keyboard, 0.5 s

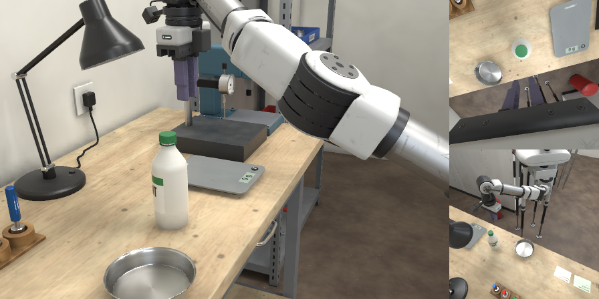R -69 217 834, 1 100 0, 44 -1 90, 20. Camera 1410, 0 37 93, 100 0 0

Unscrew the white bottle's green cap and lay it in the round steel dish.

> a31 f8 w19 i2 e5 j2
